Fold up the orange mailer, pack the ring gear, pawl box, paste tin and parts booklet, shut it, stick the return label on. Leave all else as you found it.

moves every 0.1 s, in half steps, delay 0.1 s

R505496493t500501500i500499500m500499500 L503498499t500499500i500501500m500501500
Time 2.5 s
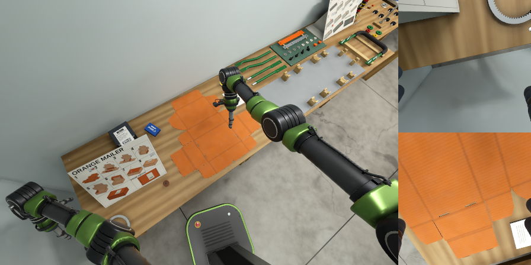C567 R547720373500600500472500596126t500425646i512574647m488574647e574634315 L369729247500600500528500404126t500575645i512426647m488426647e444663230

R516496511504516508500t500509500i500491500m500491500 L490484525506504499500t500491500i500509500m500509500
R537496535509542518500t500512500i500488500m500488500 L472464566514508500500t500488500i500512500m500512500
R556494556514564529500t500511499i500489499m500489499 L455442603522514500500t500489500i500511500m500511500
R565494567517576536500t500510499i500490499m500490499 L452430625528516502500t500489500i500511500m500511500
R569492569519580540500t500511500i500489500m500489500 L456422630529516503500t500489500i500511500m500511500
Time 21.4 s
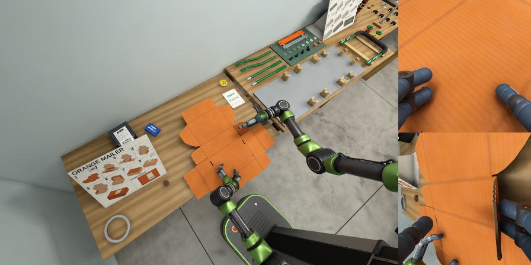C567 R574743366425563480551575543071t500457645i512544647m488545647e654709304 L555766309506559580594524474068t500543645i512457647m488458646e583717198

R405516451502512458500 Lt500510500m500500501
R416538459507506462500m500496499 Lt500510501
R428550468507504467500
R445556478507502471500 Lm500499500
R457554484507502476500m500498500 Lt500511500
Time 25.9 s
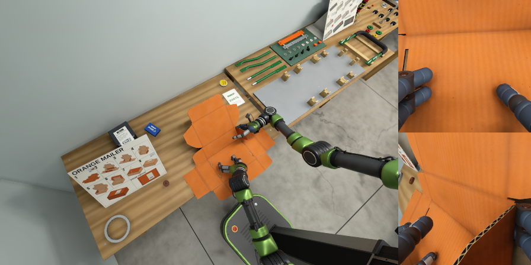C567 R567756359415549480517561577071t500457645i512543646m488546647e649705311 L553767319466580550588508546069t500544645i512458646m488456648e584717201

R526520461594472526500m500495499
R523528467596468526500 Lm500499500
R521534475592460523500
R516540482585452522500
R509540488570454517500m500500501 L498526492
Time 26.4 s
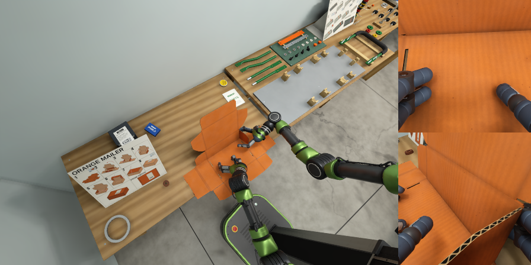C567 R572760353409540492492503600069t500457645i512544646m488542646e654711299 L553767319467580551589508546069t500543645i512458646m488456647e584717201

R506540490554462512500i500491500m500501500
R502538492532476505500m500502500 Lt500502500
R500536491i500490500m500501500 Lm500500501
R499526494 Lt500502501
Lm500500501
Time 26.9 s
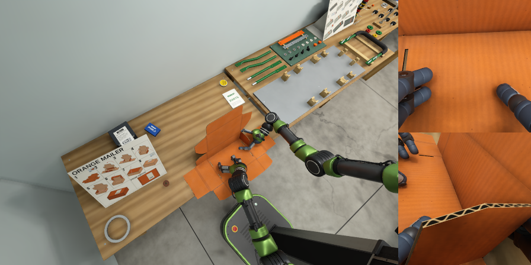C567 R574766352408535484472467590069t500457645i512544646m488542646e652709303 L553767319467580551589508546070t500544645i512458646m488456647e584717201

Rt500498501 Lt500502501
Rt500497501i500492501
Rt500496501
Lm500501500
R497524495t500495501 L493518488499500494500
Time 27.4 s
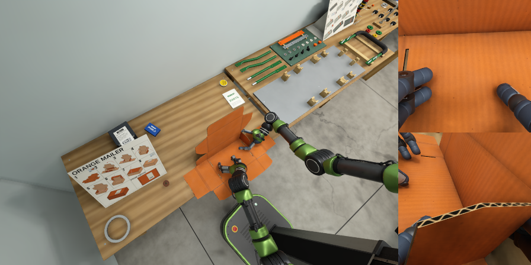C567 R574766351408534482471468590067t500458645i512542646m488543646e652709305 L553767318467579551589507546070t500544646i512458646m488456647e584717201

R497530495 L482502480503508494500
R497532495t500494500 L458490464510524490500
Ri500494500 L423480446522544486500t500499500
L386474441533558482500m500496500
R500530496510502497500t500492500i500495500 L363472444541560480500t500498499m500498500
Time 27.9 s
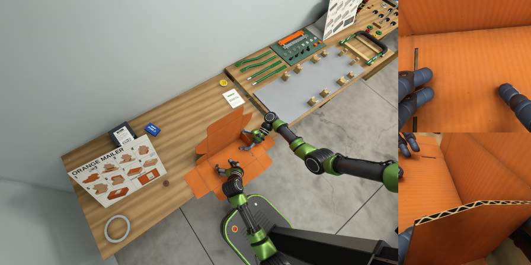C567 R574766351408534481470469590066t500459645i512541647m488543646e651708305 L548766314477578558593502535070t500546646i512458646m488459647e584717199

Rt500492501 L352474453543558479500m500499500
R500530496t500491501i500496500 L347478460540556478500
Rt500491501 L358482481535550481500
Rt500490501 L383488515527540483500
Ri500497500 L422492545517528486500
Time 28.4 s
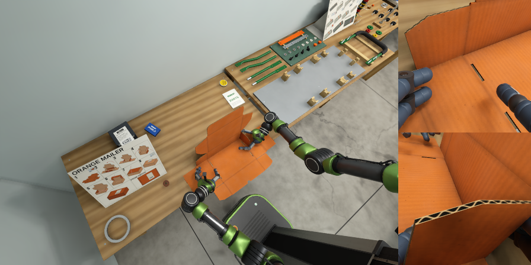C567 R574766351408533481470469590066t500459645i512541647m488543646e651708306 L524762305512561578599485497069t500544645i512458646m488457647e562712212

Rt500489501 L459498563510518490500
L496502564
Rt500488500 L529504557501504497500
Ri500498500 L552502533498500501500
Rt500488500 L564496497496494502500
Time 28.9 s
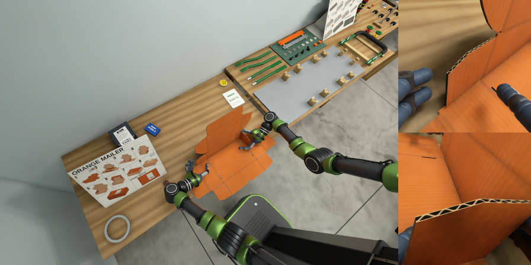C567 R574766352408534480470470590067t500458645i512542647m488543646e651708306 L513760315530550581595479478069t500544645i512458646m488457647e541698228

Rt500487500 L572488465496490505500
L583482451494488506500
Ri500498500 L594480456494488506500
Rt500486500 L604482478491490505500m500502500
Ri500499500 L605486505488492502500m500503500
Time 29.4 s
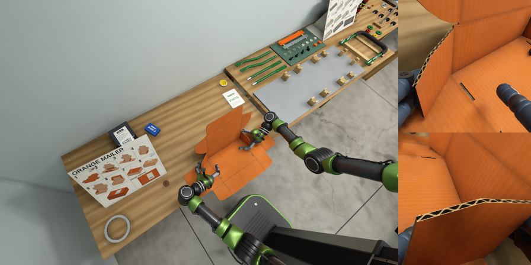C567 R574766352408534481470470590067t500458645i512542647m488543646e651708306 L528759311524554581597481484071t500544645i512457647m488455647e561711215

L599490535482490501500
Rt500485500 L587498560480486502500m500501500
L567506582483478507500i500503500
L547512591489472513500i500504500
Rt500484500 L526516586493468517500
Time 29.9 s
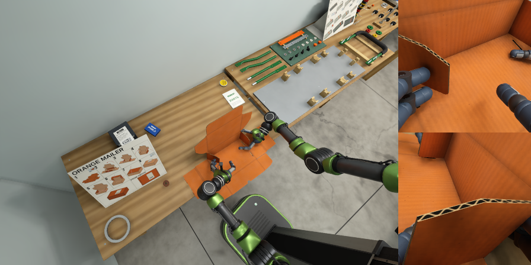C567 R574766352408534481470470590068t500458645i512543647m488543646e651708306 L547757317515564576598482495070t500544645i512455646m488457647e574715209

Ri500499500 L511514571495472516500i500503500
Rt500484500 L501510545497480511500
L502502512501492502500
R500532491 L510490463503504489500
Rt500484499 L524478423506508474500
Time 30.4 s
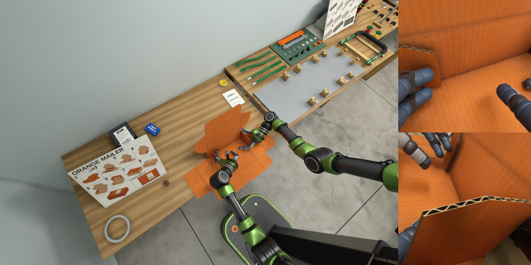C567 R574766352408533481470470591069t500457646i512544647m488543646e651708306 L550760330496567574599492513068t500544645i512459646m488457647e576715212

L548470395507494458500i500499501
Rt500484499 L570468389506476444500
L583470401508460430500i500499500
Rt500483499 L586472415510450422500
Ri500497500 L586476424512446416500
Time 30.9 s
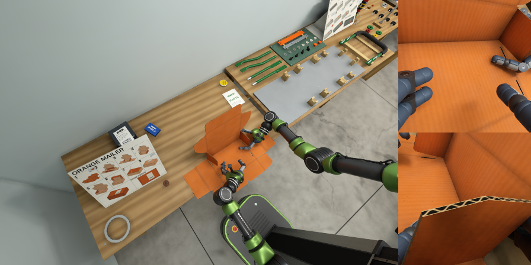C567 R574766352408533481470470591069t500457646i512544647m488543646e651708306 L560754312509563577591463520069t500544645i512458647m488457647e586717194

L588480427512444416500i500499500
L592488425512446414500
Ri500496500 L592502425512452416500
Ri500496501 L585524429510462426500
L574542439509470436500
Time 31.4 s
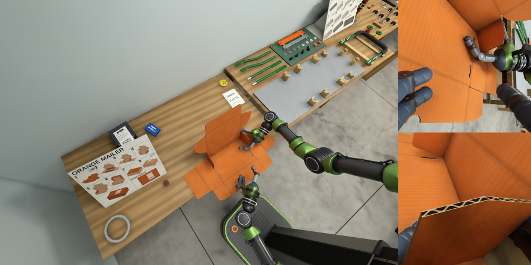C567 R574766352408533481470470591069t500457646i512544646m488543646e651708306 L579749297512550586543420541069t500544645i512457647m488457647e599712167

Rt500482499 L565558451507476446500
L547588477505484463500
Ri500496500 L525608509503490480500
L496584548501492493500
L477536571499492498500
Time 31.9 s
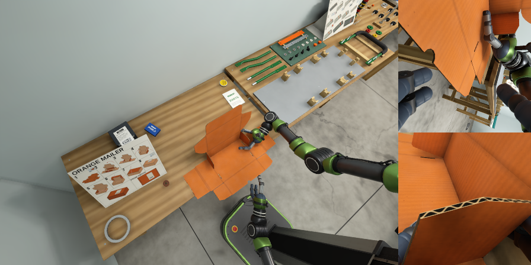C567 R574766352408533481471469591069t500457646i512543647m488543646e651708306 L591762289514541590507409540069t500544645i512457647m488457647e590710159

Ri500496499 L476470565
L487426548
L490402540
Rt500482499 L485400547496502500500
Ri500498500 L474410566489506501500i500505500
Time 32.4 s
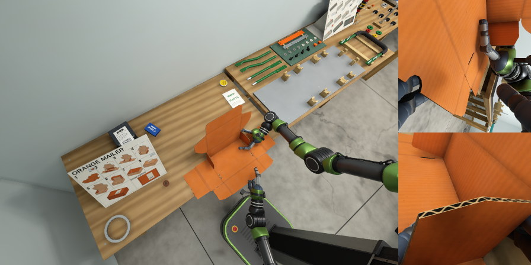C567 R574766352408533481470470591069t500456646i512542646m488543646e651708306 L589759300511541590505409541072t500544645i512453647m488456647e589713166

L462426582483512502500i500510500
L450452593478514505500i500513500
Rt500481498 L444478598473516505500i500516500
Ri500499500 L446502593473514505500i500518500
L451518581476514506500i500518500
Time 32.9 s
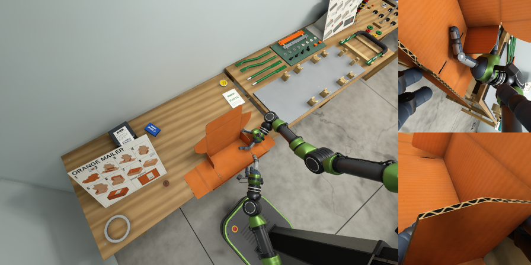C567 R574766352408533481470469590069t500456646i512542646m488543646e651708306 L582746314517552584510415551074t500544645i512449646m488457647e590715177

L464520556484510504500i500514500
Rt500481499i500499501 L479514529
L498500479504498500500i500503500
L511486428517488498500i500499501
L506492390525484496500i500496501
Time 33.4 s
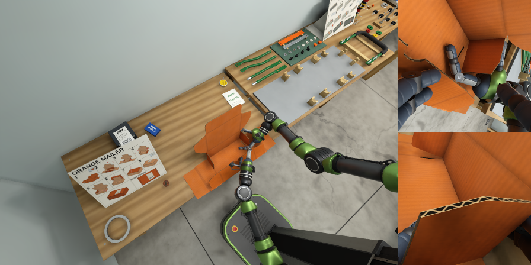C567 R574766352408533481470470591070t500456645i512544647m488543646e651708306 L576748324521560577515420559064t500544645i512467646m488457647e588717189

L490508371527482495500i500493501
L466526370527484495500i500493501
Ri500497500 L450536375525484496500i500493500
L429536393512494489500i500494500
L409532413498504479500i500497500
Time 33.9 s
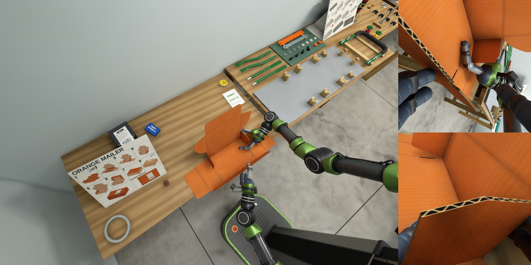C567 R574766352408533481471470591070t500456645i512544647m488543646e651708306 L573749300514546588507411545068t500544645i512460647m488457647e598713168

Ri500497499 L390530432482516471500
L379532440474522464500
L371532442468526463500
L367532440467526461500
Ri500498500 L391526450471522468500
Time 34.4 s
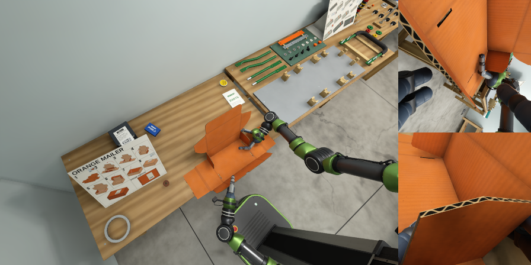C567 R574766352408533481471470591070t500456645i512542646m488543646e651708306 L553755285530548582495415552069t500544645i512457647m488457647e603715182

L430516467
hold
hold
hold
hold
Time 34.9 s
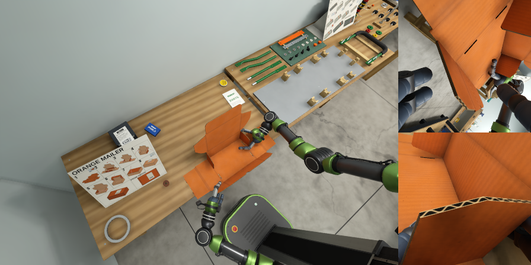C567 R574766352408533481470470591070t500456645i512542646m488543646e651708306 L539758278544552573489423563069t500544645i512457647m488457647e591717192

Ri500499501
hold
L499502503
L497504504
L496504505
hold
Rt500482500i500497500
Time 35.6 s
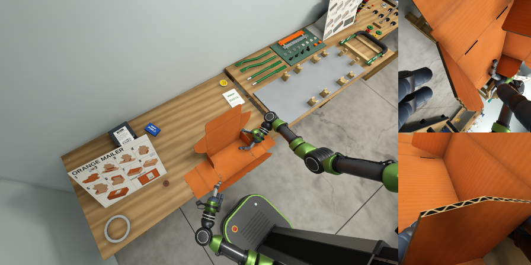C567 R574766352408533481471470591070t500456645i512544647m488543646e651708306 L539758279545553572489423563069t500544645i512457647m488457647e590717192

hold
hold
Rt500481499 L498498505500502500500
L488482529498512505500
L480464556499524510500
L478452582499540519500
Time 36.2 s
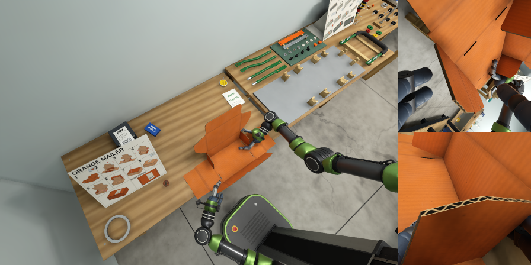C567 R574766352408533481470470591070t500456646i512543647m488543646e651708306 L539758280545553571490423563069t500544645i512457647m488457647e589717193

Rt500481498 L492454595497550524500
Ri500497499 L513460600498552526500
L536468596497548524500
L560480586495538521500i500503499
Ri500498500 L577492572492526515500
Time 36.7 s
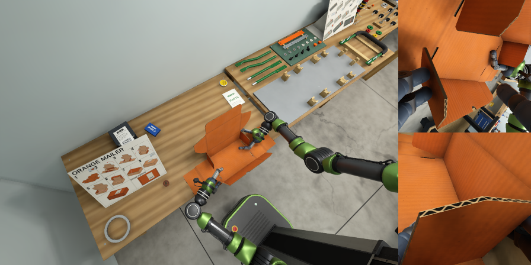C567 R574766352408533481470470591070t500456646i512542646m488543646e651708306 L539750297556562554522425563071t500544645i512455647m488457647e572715205

L588504550490516510500i500501500
L592514532489510506500i500499500
L585520511488508502500
L570522499488506502500m500503500
Ri500499501 L545516494
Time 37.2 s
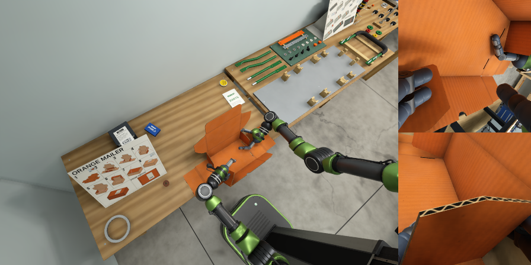C567 R574766352408533481470470591070t500456646i512542646m488543646e651708306 L554750307558570543536431563070t500544645i512457646m488456647e574715208

L518508495496500500500
Rt500482498 L475490504505498497500
L439474508512494496500
L411468491516488496500m500499499
L402474462519482497500
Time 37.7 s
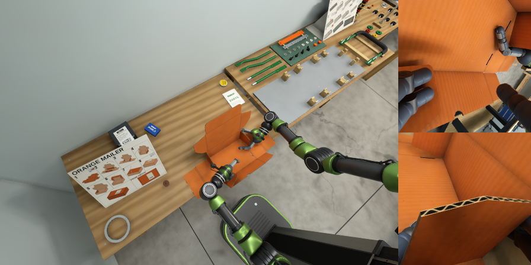C567 R574766352408533481470470591070t500456646i512544647m488543646e651708306 L559751307558571539537434565069t500544645i512457646m488459647e574715208

L414492421519474497500m500498500
L431508389519466497500
Ri500497500 L447520367519462497500
L456522369517462498500
L471516404512472498500
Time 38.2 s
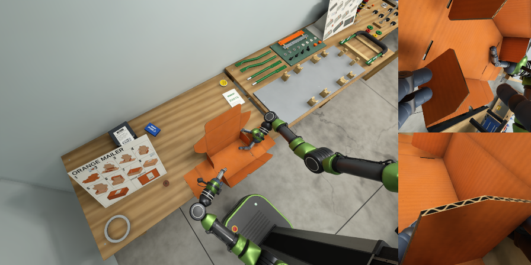C567 R574766352408533481470470591070t500456645i512544647m488543646e651708306 L541749292550563560523424560070t500544645i512457646m488457646e579717199

Ri500497499 L486510449506484499500
hold
hold
Rt500482499
hold
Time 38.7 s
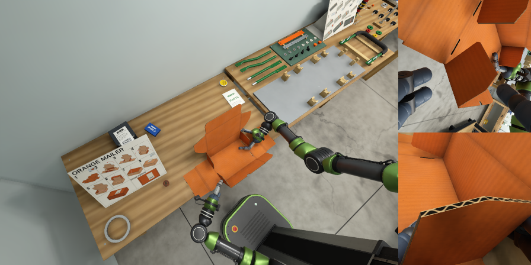C567 R574766352408533481470470591070t500456645i512543646m488543646e651708306 L537751280543559569515420558070t500544645i512457646m488457646e586717194

L488516482502494499500
L469544446504482498500
Ri500498500 L453572414507470496500
Ri500498501 L447592397509464495500
L453610405515456490500
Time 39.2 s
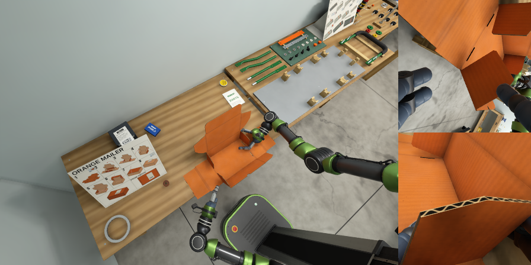C567 R574766352408533481470470591070t500456645i512543646m488543646e651708306 L532758271536556574508419557070t500544645i512457646m488457646e588717193

Ri500498501 L467630427523446483500
L479638457526440477500
L487632484526442477500
Rt500483500 L487612505523450479500
L479574528513466486500
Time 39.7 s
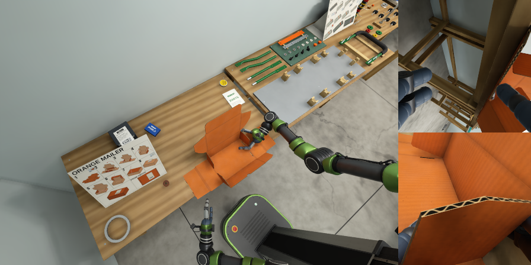C567 R574766352408533481471470591070t500456645i512544647m488543646e651708306 L525782260512538592478411540070t500544645i512457646m488457646e585717194

L468536542
Rt500482499 L464496547
Ri500496500 L470468541
L486442528497504499500
L501424518497508499500
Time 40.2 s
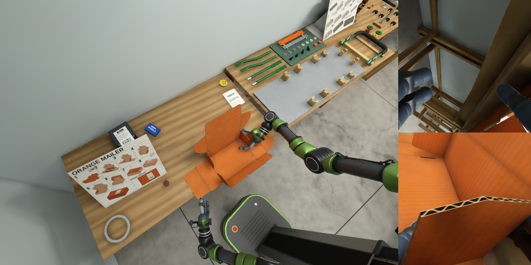C567 R574766352408533481470470591070t500456646i512543647m488543646e651708306 L519786268503534594470411534070t500544645i512457646m488457646e576716196

L512412514497510499500
L520410516497512499500
Ri500496499 L528414523499514498500
L536422528498516496500t500501500
L546430534497516495500
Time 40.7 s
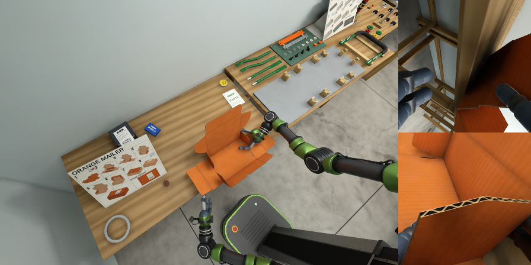C567 R574766352408533481470470591069t500456646i512542646m488543646e651708306 L523768271511536593472412538069t500543645i512457646m488457646e590717193

R499532489512504496500 L555438539498516488500t500502501
R502530487516506500500i500498500 L563448541501516472500
R504528486523510506500 L568460541506514456500
R506528485527512508500t500482498 L569470540509512445500
R506526485528514510500 L570478537511508440500
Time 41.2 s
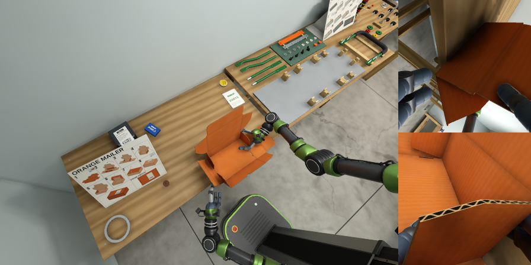C567 R574765352407532484473465590069t500456646i512542646m488543646e652709304 L535757279527533591462417541071t500545646i512457646m488457646e597716189

R507526487530514509500i500499501 L565484533512500439500
R505526488531514511500t500481499 L557488530510494442500
R505526488531514511500 L542486532501494452500t500499499
R506526490528514510500 L527482538490500465500
R502528492t500480499 L510478547481512481500t500499499
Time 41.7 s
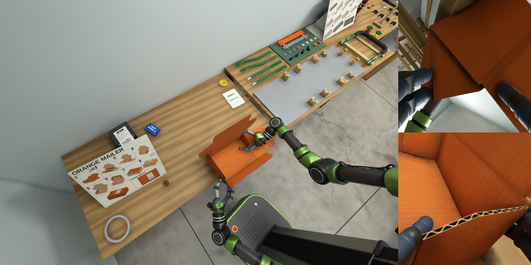C567 R576764351403525495484452586069t500457645i512544647m488543646e657713295 L547753285536515592432436537071t500545646i512457646m488457646e601715184

R501530493517508502500 L496476555478520496500t500499500
L485478560478530510500
Ri500496500 L485482556479532516500
L489488542484526513500
Rt500480498i500494499 L494496526i500503500
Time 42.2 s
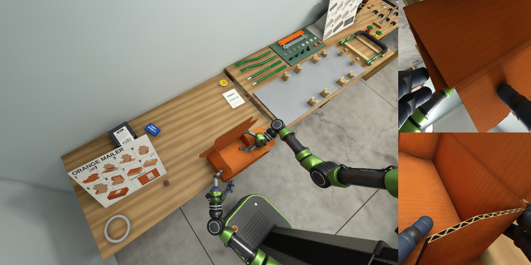C567 R576764350403522499487448585070t500457645i512545647m488543646e658714291 L547748294550527583439443555071t500544645i512454646m488457646e595716187

L498502513496506505500i500504501
Rt500479498 Li500505501
Ri500494500 Lt500500501i500506501
Li500506500
hold
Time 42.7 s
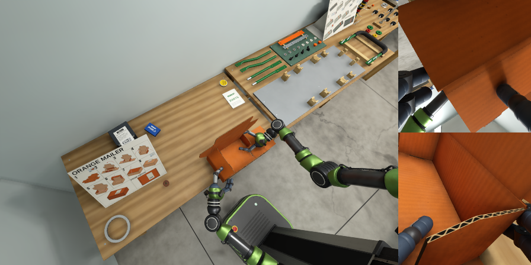C567 R576764350403522499487448585070t500456645i512544646m488543646e658714291 L546748296552530580443443559071t500544645i512455647m488457646e592717190

Ri500493500
Li500505500
L502504512490516507500i500506500
L505508522475540521500t500501500
L507514530457558526500
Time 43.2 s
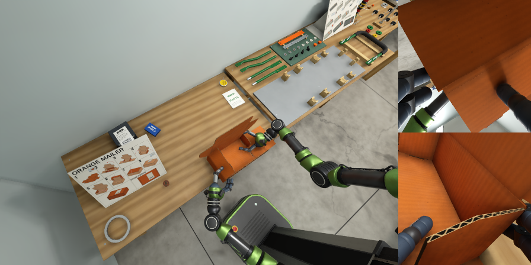C567 R576764351403522499487448585070t500456645i512544646m488543646e658714291 L547748296553531579444443560070t500544646i512457647m488457646e591717190

Ri500493500 L508524532440564523500
Ri500492500 L506532524430558522500
L502534512429548525500i500505499
L497526495443546538500t500498500
R499532494 L493516479466550555500
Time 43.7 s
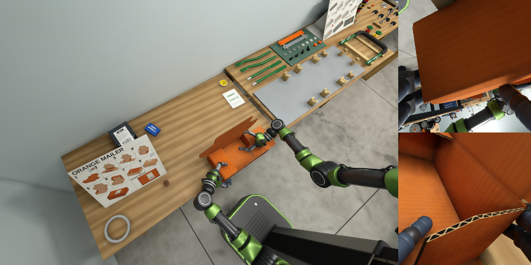C567 R576764351403522499487448585070t500456645i512544646m488543646e658714291 L549753300569565532484470594071t500546646i512458647m488457646e576716204

Rt500479499 L487506473489556567500t500497500
L483500477506560574500t500496500i500502500
L476500497515558574500i500500501
L468502522521554573500t500495500i500497501
Rt500480498i500493500 L465508540527554567500i500496500
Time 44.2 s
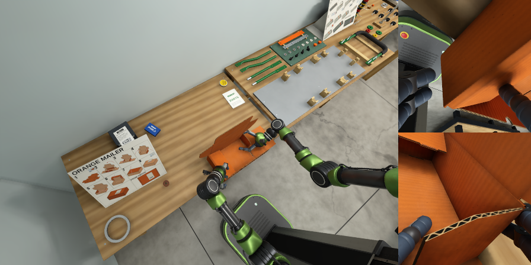C567 R576764351403522498487448585071t500455646i512543646m488543646e658714291 L546754296537592509533478592070t500546645i512460647m488457646e574715209

L466512550532560560500t500496500
Rt500481498 L470518550534568554500
L475520550537572551500
L482518539528560539500
L488514525518538524500t500499500
